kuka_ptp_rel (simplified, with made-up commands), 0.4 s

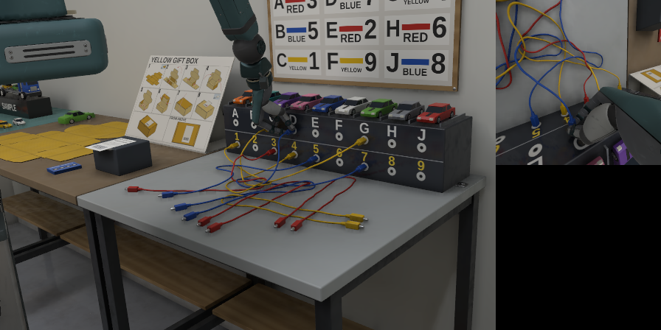R joints -27 68 82 6 -114, 637 255 101, 74 -24 -63, -39 62 -68, 0, tips 16 38 124, 16 58 126, 6 45 63. Torso joints 809. Base. Camera -28 -909 407, 41 87 -28, 89 -44 -7

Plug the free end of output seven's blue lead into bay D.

PTP_REL {A1 0.01, A2 0.33, A3 -0.77, A4 0.46, A5 -0.01}
SET_thumb({thumb_x 1.5, thumb_y -27.9, thumb_z 11.3})
SET_index({index_x -6.3, index_y 33.0, index_z 15.2})
